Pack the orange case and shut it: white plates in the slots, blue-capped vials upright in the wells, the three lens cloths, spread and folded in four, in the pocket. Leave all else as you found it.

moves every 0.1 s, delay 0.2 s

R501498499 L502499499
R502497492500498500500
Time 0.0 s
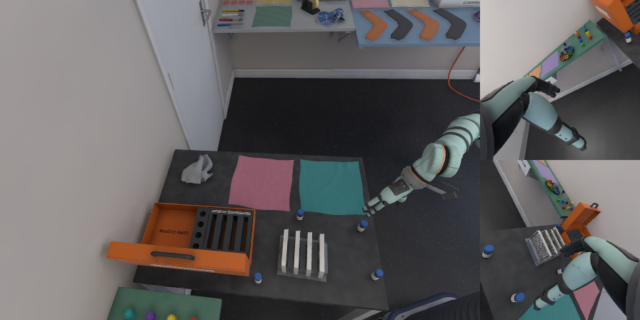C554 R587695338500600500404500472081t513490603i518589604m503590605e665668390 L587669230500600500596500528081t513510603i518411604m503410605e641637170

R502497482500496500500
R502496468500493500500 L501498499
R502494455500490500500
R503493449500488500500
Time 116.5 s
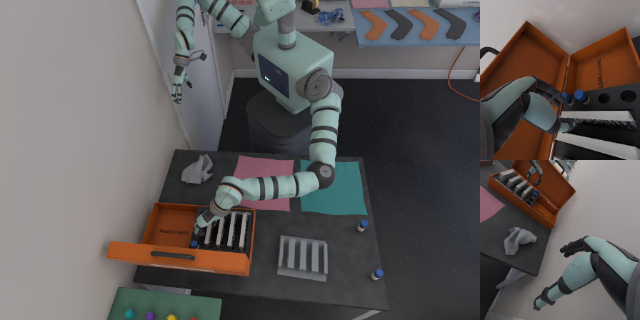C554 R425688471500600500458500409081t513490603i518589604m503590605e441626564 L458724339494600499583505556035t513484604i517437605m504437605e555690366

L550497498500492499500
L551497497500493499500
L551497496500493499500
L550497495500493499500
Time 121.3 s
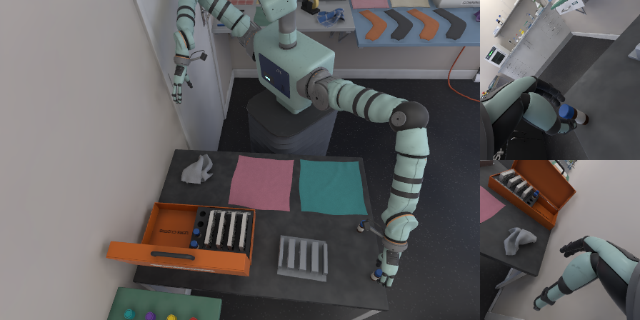C554 R425688471500600500458500409081t513490603i518589604m503590605e441626564 L589740304500600496515504599033t513483604i517439605m504438605e600646380

Lt500496500i500505500m500504500
Lt500496500i500505500m500504500
Lt500496500i500505500m500504500
Lt499498500i500505500m500504500
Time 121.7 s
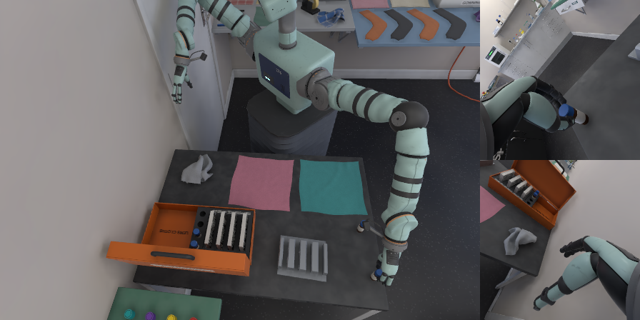C554 R425688471500600500458500409081t513490603i518589604m503590605e441626564 L589740305500600496515504599022t513478604i517445605m504443605e600645380

Lt500501500i501500500m500504501
Lt500501500i500499500m500504501
Lm500505500
Lt500498500i500502500m500502500
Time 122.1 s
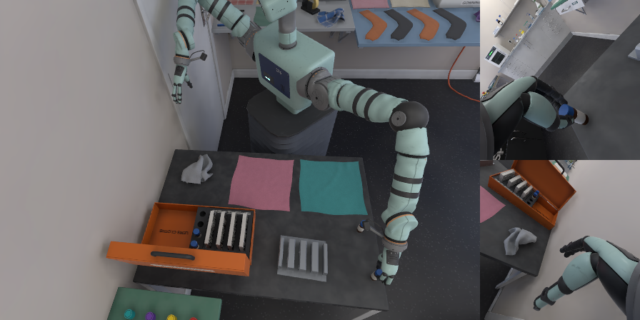C554 R425688471500600500458500409081t513490603i518589604m503590605e441626564 L589740305500600496515504599019t513478605i518447606m504447605e600645380

Lt500493499i500505499m500501499
Lt500489498i500507498m500501499
Lm500502498
Lt501489497i499507498m500504498
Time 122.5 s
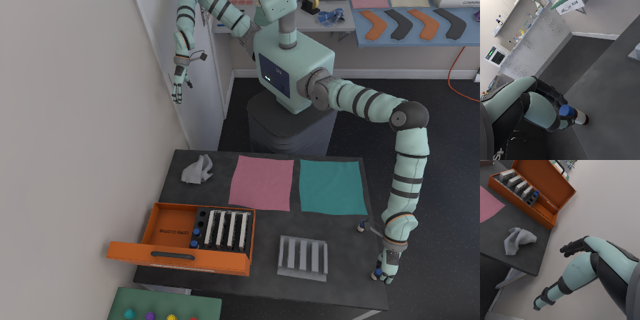C554 R425688471500600500458500409081t513490603i518589604m503590605e441626564 L589740305500600496515504599018t513478605i518447606m504449606e600645380

Lt501488496
hold
Lt501489497i500508497
hold
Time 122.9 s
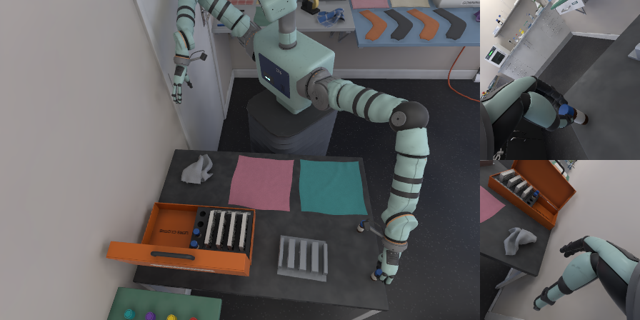C554 R425688471500600500458500409081t513490603i518589604m503590605e441626564 L589740304500600496515504599016t513476604i517447606m504449605e600645380

hold
hold
hold
hold
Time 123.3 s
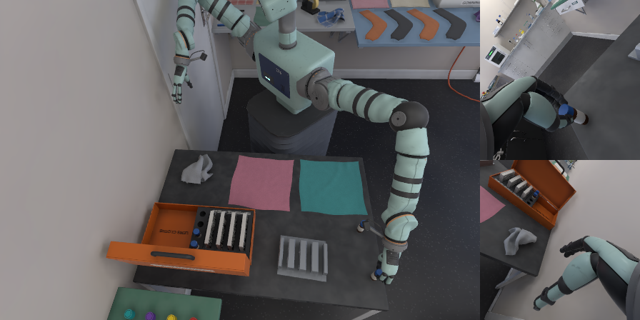C554 R425688471500600500458500409081t513490603i518589604m503590605e441626564 L589740304500600496515504599016t513476604i518448605m504449605e600645380

hold
L500496501
L500489501e503497505
L500481502e506492508
L499470503e507486513
L497459504e508481517
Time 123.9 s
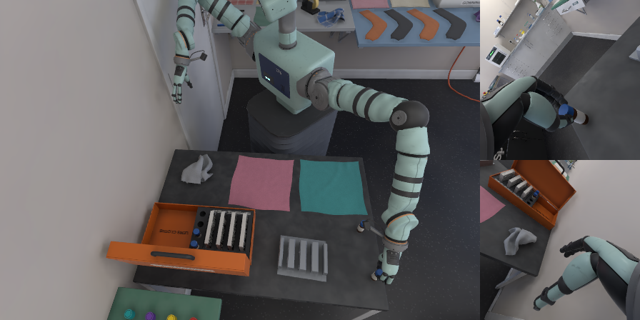C554 R425688471500600500458500409081t513490603i518589604m503590605e441626564 L589737304500600495515505599016t513476604i518448605m504449605e601643382

L487460507500501500500t501487496m500504498e505480516
L476469511500503500500t502486496i499509497m500505498e498481511
L467481513500506500500t502484495i499510497
L460490515501508500500
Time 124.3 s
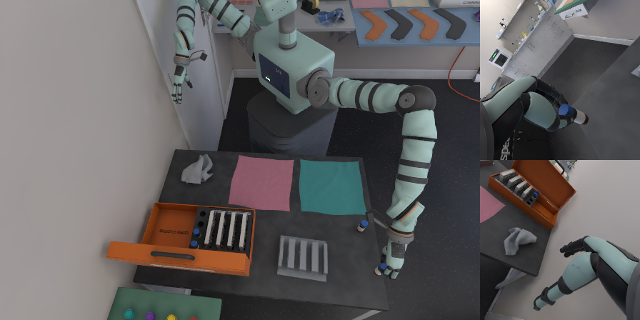C554 R425688471500600500458500409081t513490603i518589604m503590605e441626564 L585722306500600495516505599016t513476604i518448605m504449605e603634389

L457495517501509500500
L456496518500509501500i499511496m500505498
L456495518500509501500
L456495518500508501500
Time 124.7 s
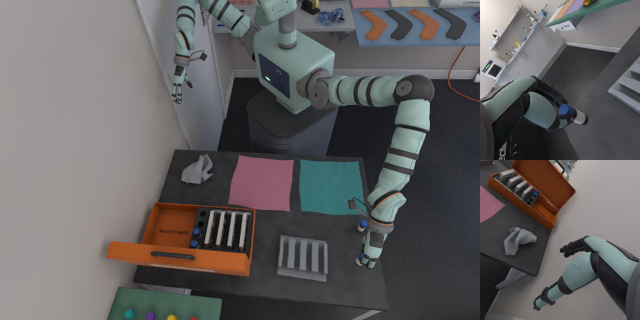C554 R425688471500600500458500409081t513490603i518589604m503590605e441626564 L568719312500600496528504596015t513476604i518448605m503449605e599630389

L455495518500508501500
L455495518500508500500
L456496518500508500500
L456495517500509501500
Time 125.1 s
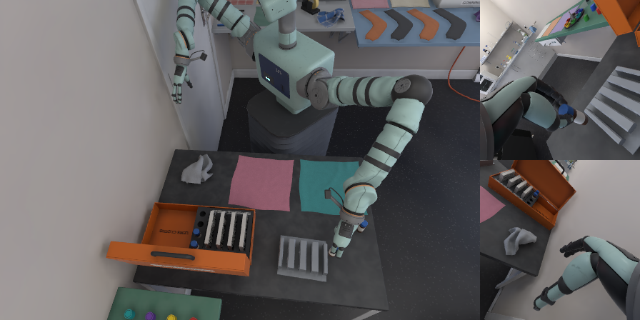C554 R425688471500600500458500409081t513490603i518589604m503590605e441626564 L548717320499600496539505592015t513476604i517448605m503449605e599632388

L456495517501509501500
L456495518501508500500
L456495517500508500500
L456495517500509501500
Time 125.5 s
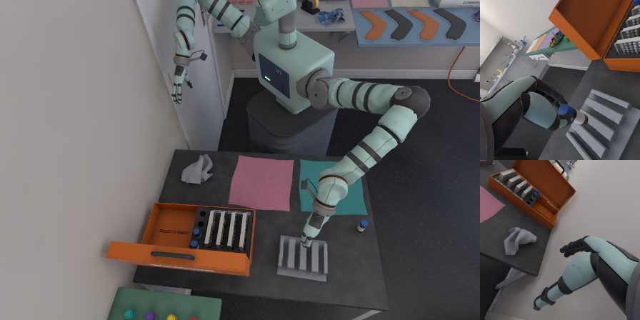C554 R425688471500600500458500409081t513490603i518589604m503590605e441626564 L528716327499600496551504586015t513476604i517448605m503449605e598640382

L456495517500510501500
L456495516500510501500
L456496515500509501500t500485495
L455497514499508500500t500489497i500508498m501503499
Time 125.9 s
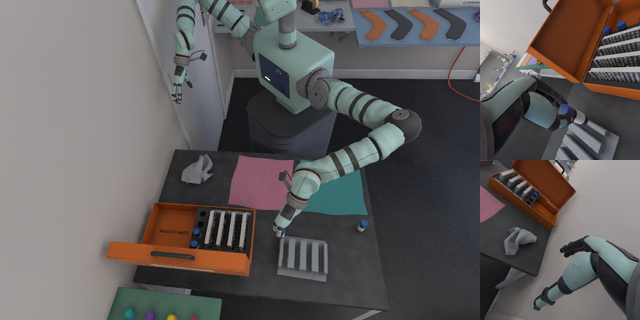C554 R425688471500600500458500409081t513490603i518589604m503590605e441626564 L511714334498600497561504579015t513476604i517448605m503449605e595651375

L454497514499507500500
L454498513500507501500t500488497m501504499
L455498512500507501500t500486496i500510496m500505498
L455498512499508500500t501484496i500511496
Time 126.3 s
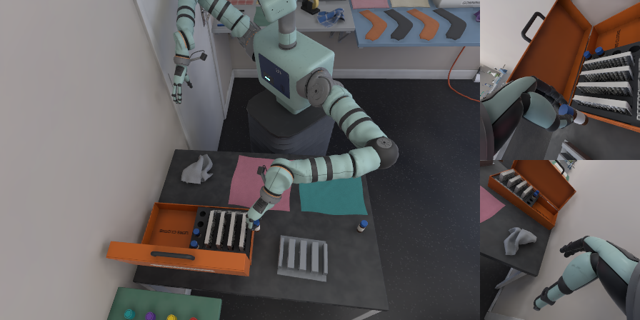C554 R425688471500600500458500409081t513490603i518589604m503590605e441626564 L488714340498600497571504570016t513476604i517448606m504449605e578671366

L455498512499508500500t501484495
L455498512500508501500
L455498511500508501500t502484495
L455498511499508501500
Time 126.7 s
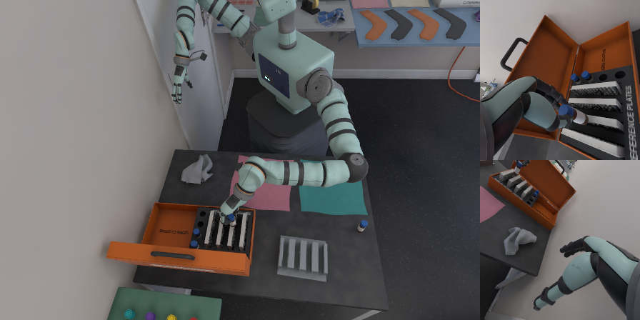C554 R425688471500600500458500409081t513490603i518589604m503590605e441626564 L468714345498600498579503561015t512476604i518448605m503449605e559680364

L457501511499508501500
L460504510500508501500
L471513507500506501500
L486524504
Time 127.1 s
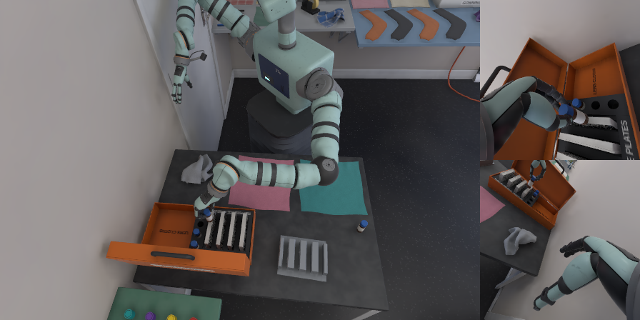C554 R425688471500600500458500409081t513490603i518589604m503590605e441626564 L448714350498600498586503551015t512476604i519448605m503449605e541683367

L496526501
L501520500t502488496i499508497
L502511500t502489497i499507497m500504498
L501503500
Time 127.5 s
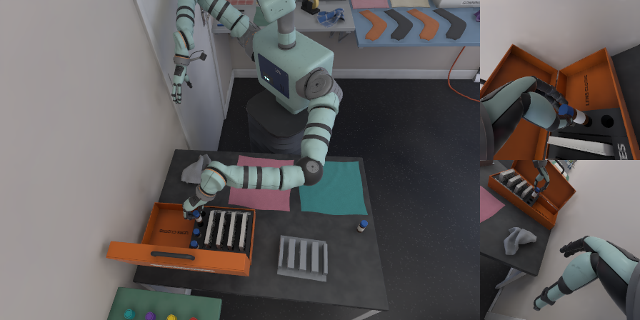C554 R425688471500600500458500409081t513490603i518589604m503590605e441626564 L442724352497600498588503547015t512476604i519448605m503449605e537689369

Li499507498
hold
hold
L501499500
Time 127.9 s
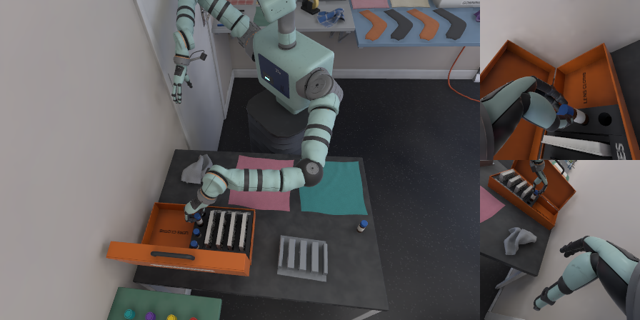C554 R425688471500600500458500409081t513490603i518589604m503590605e441626564 L442726351497600498588504548016t512476604i518448605m503449605e538689369

L501499499500500499500
L501501499
L500502499500500499500
L500503500
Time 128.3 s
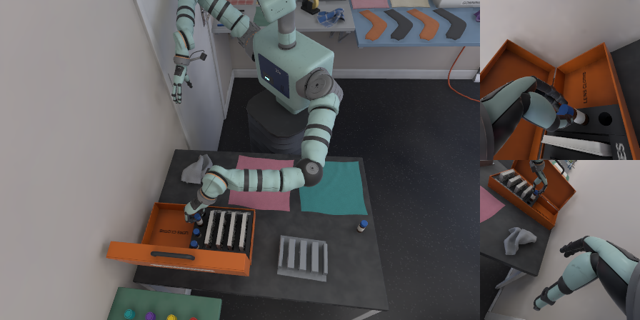C554 R425688471500600500458500409081t513490603i518589604m503590605e441626564 L442726351498600498588503548016t512476604i518448605m503449605e537689369

L501503500
L501503500
L501503501
L501503501
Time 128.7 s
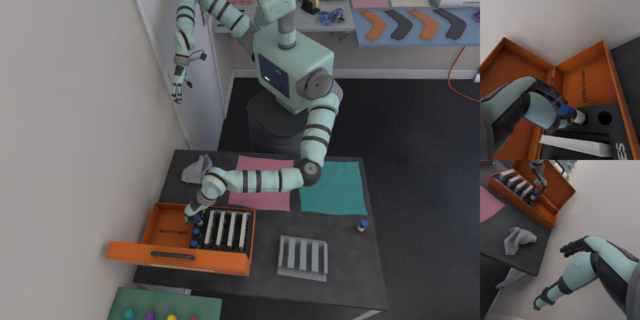C554 R425688471500600500458500409081t513490603i518589604m503590605e441626564 L441728351498600498588502548016t513476604i518448605m503449605e537690370

L501503501
L501504500
L501504501
L501503501
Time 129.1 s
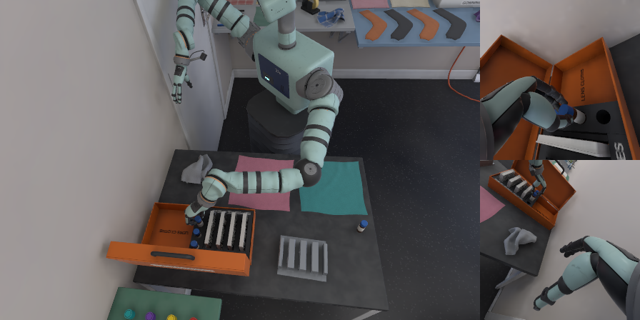C554 R425688471500600500458500409081t513490603i518589604m503590605e441626564 L441731351498600498588502548016t513476604i518448605m503449605e537691370

L501503501
L501503501
L501503501
L501503500
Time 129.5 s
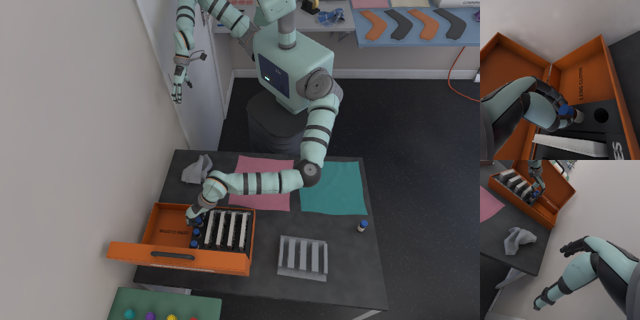C554 R425688471500600500458500409081t513490603i518589604m503590605e441626564 L441733351498600498588502548016t513476604i518448605m503449605e537692370

L501503500
L501502501
hold
L501500501
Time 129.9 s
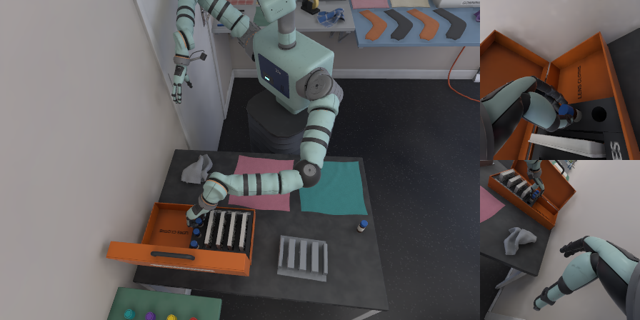C554 R425688471500600500458500409081t513490603i518589604m503590605e441626564 L441735351498600498588502548016t513476604i518448605m503449605e537693371

hold
Lt502487496i499509497m501503499
Lt502485496i499510497m501504499
Lt502486496
Lt501494499i500504499m500502500
Lt500501500i501500500m499500500
Lt500501500i500499500m499499500
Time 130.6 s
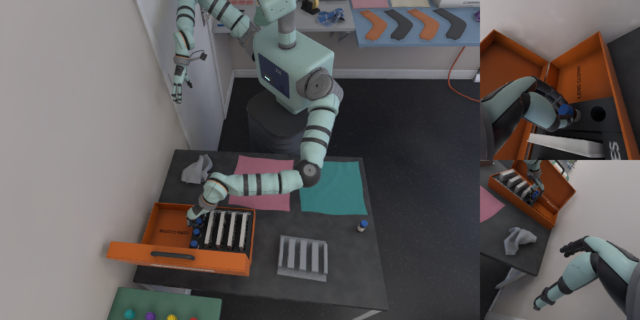C554 R425688471500600500458500409081t513490603i518589604m503590605e441626564 L441735351498600498588502548016t513477604i518448605m504449605e537693371

Lt500502500i500498500m500498500
L501499500t500502500i500497500m500497500
Lt500504500i500496500m500496500
Li500496500m500496500
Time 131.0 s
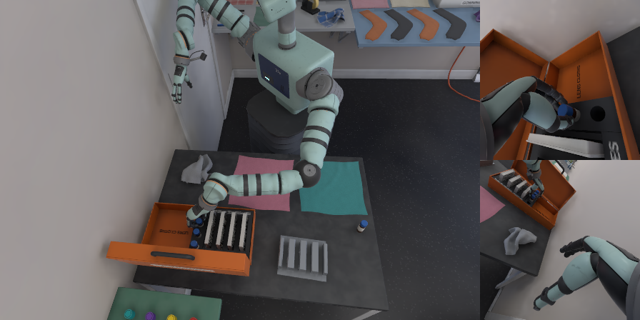C554 R425689471500600500458500409081t513490603i518589604m503590605e441626564 L441736351498600498588502548020t512479604i518446605m503447605e537694371

Lt500501500i500496500m500495500
hold
hold
hold
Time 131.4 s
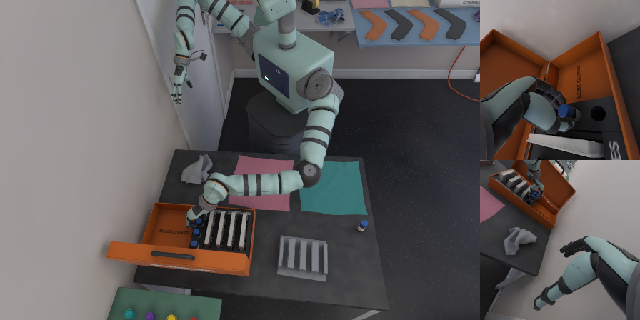C554 R425688471500600500458500409081t513490603i518589604m503590605e441626564 L442736351498600498588502548028t512481604i518441606m503441605e537694371

L501489501
L501479501
L501475501e497486497
L500477501
L501486500
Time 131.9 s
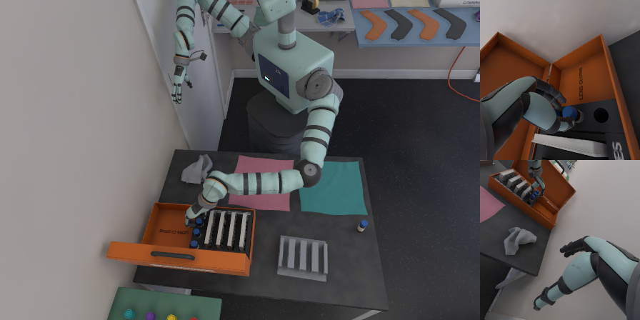C554 R425688471500600500458500409081t513490603i518589604m503590605e441626564 L442730351498600498588502548028t512481604i518441606m503441605e537690370

hold
hold
L501498501
L504498501500499500500t500502500i500498500m500497500
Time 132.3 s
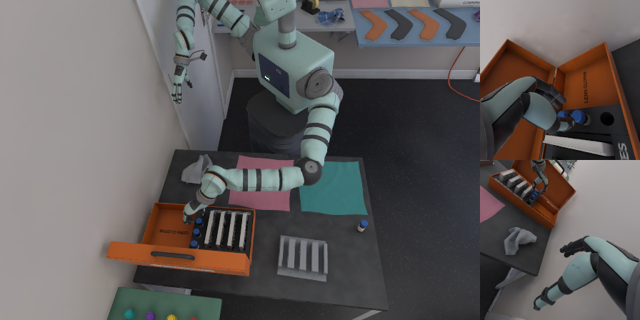C554 R425688471500600500458500409081t513490603i518589604m503590605e441626564 L442726350498600498588502548028t512481604i518441606m503441605e537688369

L523497498500496500500t500504500i500496500m500495500
L542497496500494500500
L552497495500492500500
L553497495501492500500
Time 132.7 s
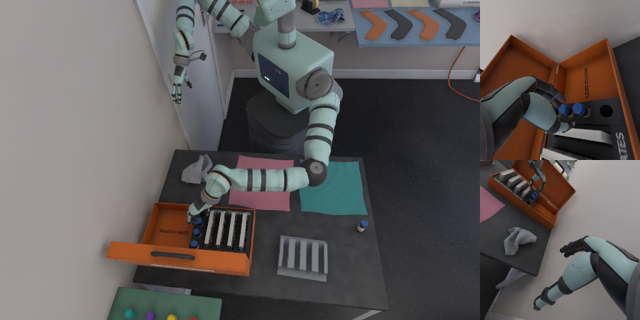C554 R425689471500600500458500409081t513490603i518589604m503590605e441626564 L450725349498600498585503552034t512484604i518438606m503437605e546687367

L552497495501492500500
L552497495500492500500
L552497496500492500500
L552497496501492499500
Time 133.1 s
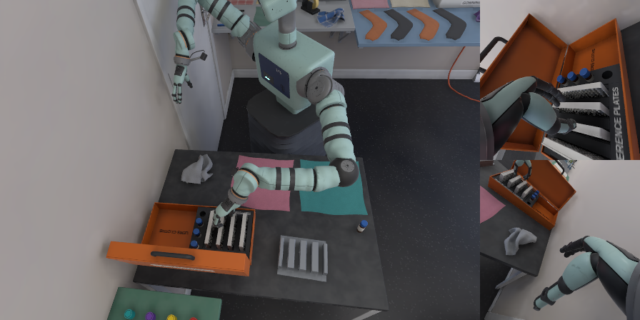C554 R425688471500600500458500409081t513490603i518589604m503590605e441626564 L473724347497600497578504562036t512485604i518437606m503436605e567682365

L552497495501491499500
L552497495500491500500
L552497496500492500500
L552497496501492500500
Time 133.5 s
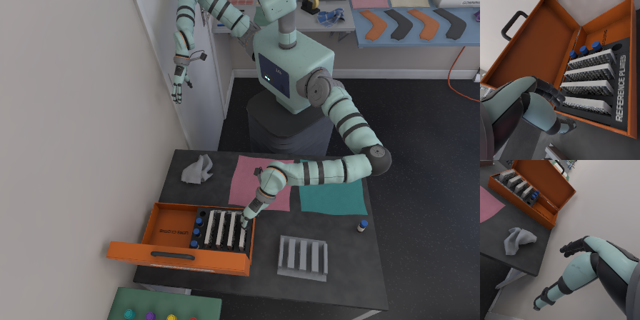C554 R425688471500600500458500409081t513490603i518589604m503590605e441626564 L496724344497600497569504572036t512485604i518437606m503436605e587669369

L552497497501491499500
L552497499500491499500
L552498501500491500500
L552498502500490500500e502455528
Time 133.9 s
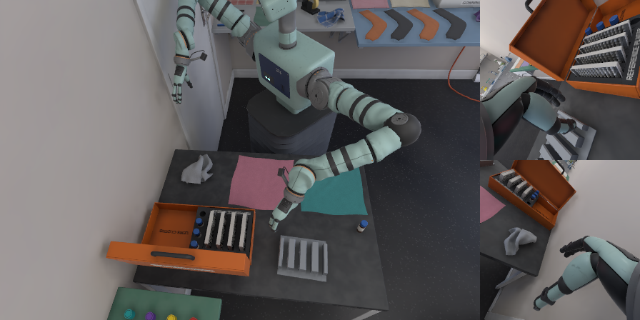C554 R425688471500600500458500409081t513490603i518589604m503590605e441626564 L515723342497600497561504579036t512485604i518437606m503436605e596651376

L551498503501490499500
L552499504501490499500
L552500504500489499500
L552500505500489499500
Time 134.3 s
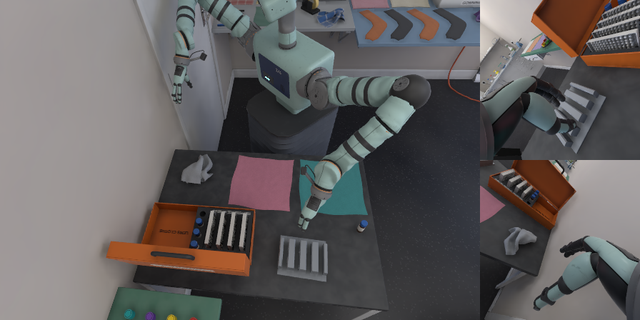C554 R425688471500600500458500409081t513490603i518589604m503590605e441626564 L541723343498600497547504588036t512485604i518437606m503436605e598628391

L552500505500490499500
L551499505500490499500
L551499505500489499500
L550500505500489499500
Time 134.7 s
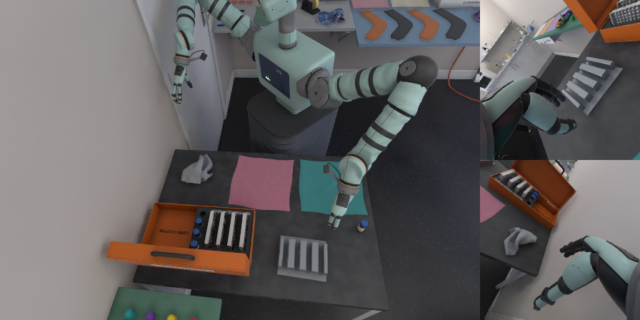C554 R425688471500600500458500409081t513490603i518589604m503590605e441626564 L560723344498600496534504594036t512485604i518437606m503436605e603624399

L546501505500489500500
L540504504500490500500
L530514502500494499500
L520524502
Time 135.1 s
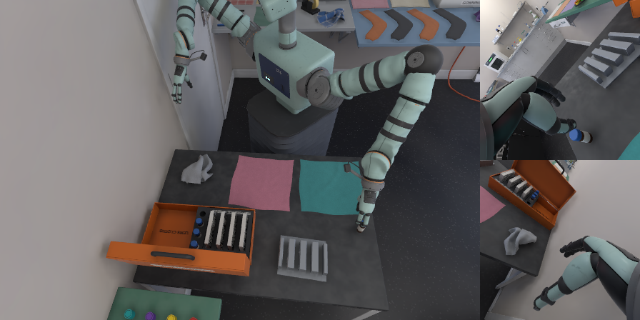C554 R425688471500600500458500409081t513490603i518589604m503590605e441626564 L583724346499600496517504598036t512485604i518437606m503436605e611624410

L510524501
L503518501
L500508502
L499501502
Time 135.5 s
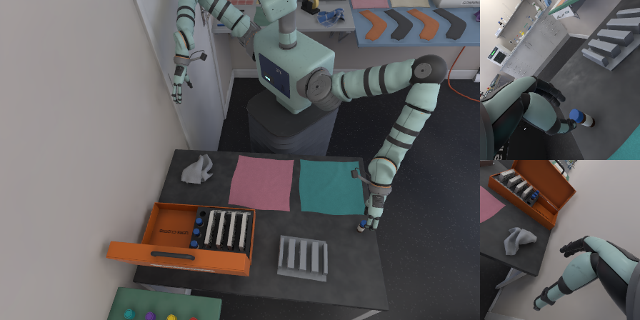C554 R425688471500600500458500409081t513490603i518589604m503590605e441626564 L589734346499600496515504599036t512485604i518437606m503436605e616632407

hold
hold
hold
L501500501
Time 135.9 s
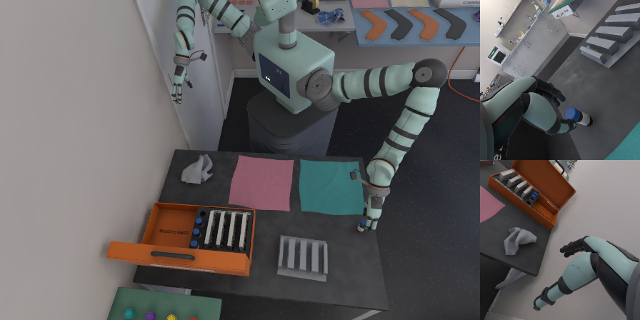C554 R425688471500600500458500409081t513490603i518589604m503590605e441626564 L588735346500600496515504599036t512485604i518437606m503436605e616633407

L501502501
L500503501
L500503501
L501504501
L501504501
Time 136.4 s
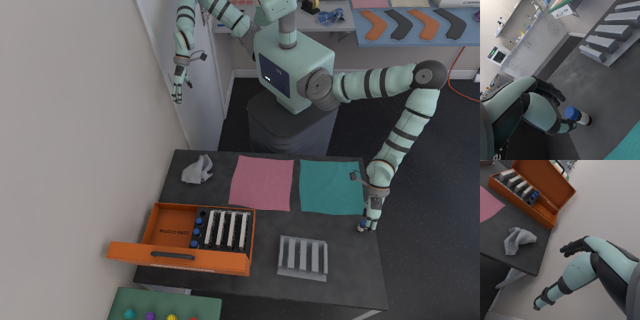C554 R425689471500600500458500409081t513490603i518589604m503590605e441626564 L588737346500600496515504599036t512485604i518437606m503436605e617634406

L500504501
L500503501500499500500
L501502501
hold
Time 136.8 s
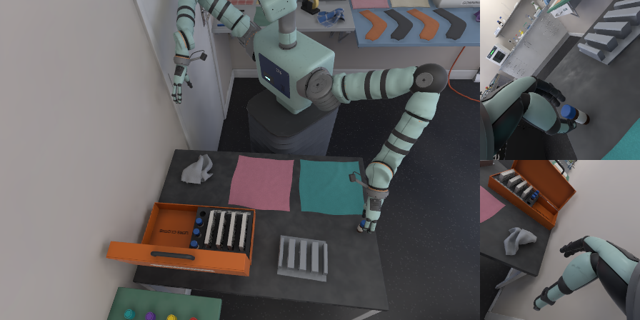C554 R425688471500600500458500409081t513490603i518589604m503590605e441626564 L588739346500600496515504599036t512485604i518437606m503436605e617636404

L500499501
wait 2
Lt500496500i500504500m500504500
Lt500494500i500506500m500505500
Lm500505500
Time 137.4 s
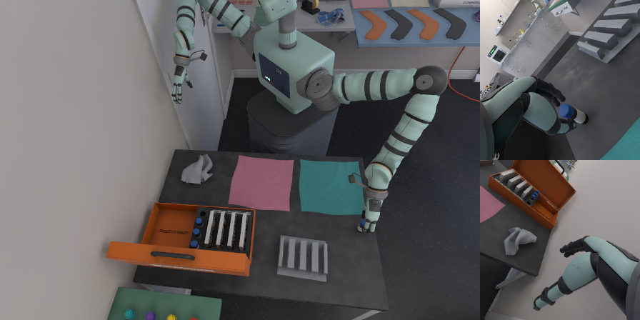C554 R425688471500600500458500409081t513490603i518589604m503590605e441626564 L589740346500600496514504599036t512485604i518437606m503436605e617636404

Lt500495500i500506500m500506500
Lt500496500i500506500m500506500
Lt500496500i500506500m500506500
Lt500496500i500506500m500506500
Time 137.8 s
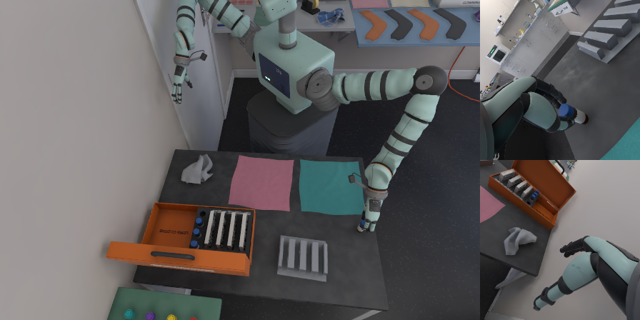C554 R425688471500600500458500409081t513490603i518589604m503590605e441626564 L589740346500600496514504599025t513479604i518443606m503442605e617636404

Lt500501500i500501500m500506500
Lm500506500
Lt501494499i499505498m500501499
Lt501486496i499509497m500501498
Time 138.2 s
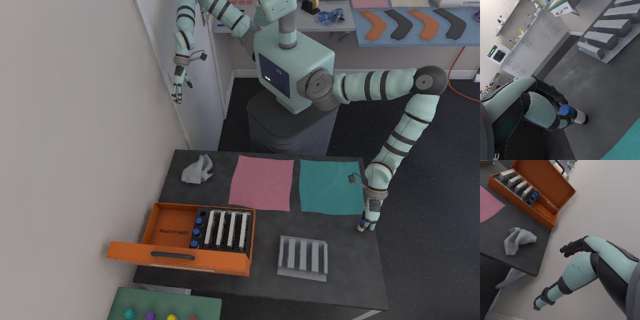C554 R425688471500600500458500409081t513490603i518589604m503590605e441626564 L589740346500600496514504599018t512478605i518447606m503449606e617636404

Lt501487497
Lt501487497i500509498m501503499
hold
Li499510497
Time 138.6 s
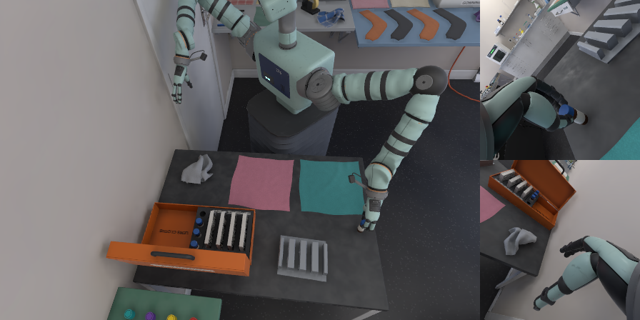C554 R425688471500600500458500409081t513490603i518589604m503590605e441626564 L589740346500600496514504599016t512476604i518448605m503449605e617636404

Lt501487496m500504498
hold
hold
Lt502486496i499510496
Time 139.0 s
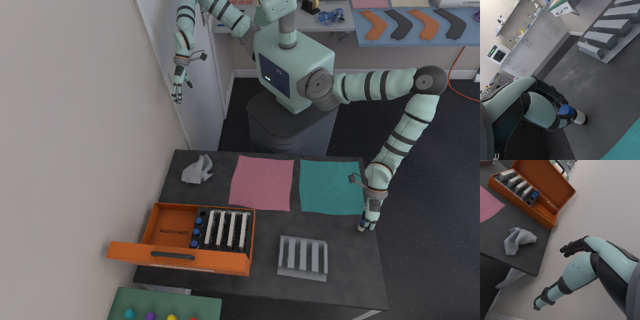C554 R425688471500600500458500409081t513490603i518589604m503590605e441626564 L589740346500600496514504599015t512476605i518448606m504449605e617636404

Lt502485496e504504503
Le509508508
L501498501i500511496e510509510
L501491501t502484495e504499508
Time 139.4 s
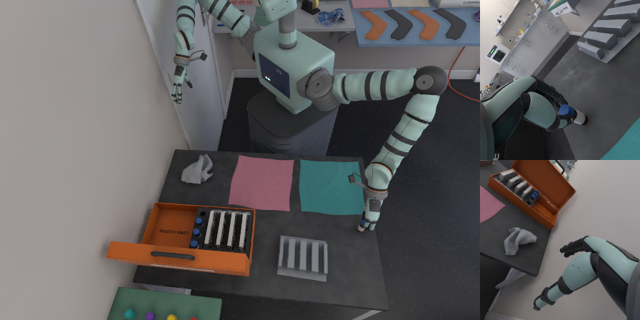C554 R425688471500600500458500409081t513490603i518589604m503590605e441626564 L588740346500600496514504599015t512476604i517448606m503449605e619638406

L500480501i500512496e496485508
L497468500m500504498e490474509
L492458498t502483495e483466511
L481462496500503501500m500505498e479470503
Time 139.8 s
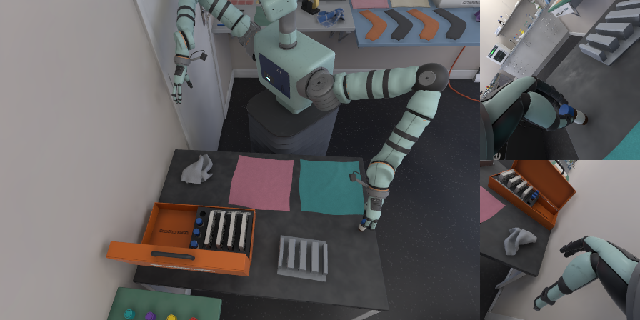C554 R426689471500600500458500409081t513490603i518589604m503590605e440626564 L589735346500600496514504599015t512476604i519448606m503449605e618633410

L470475493500507501500
L462485489500509500500i498513496
L457490487500510500500
L454492486500510501500
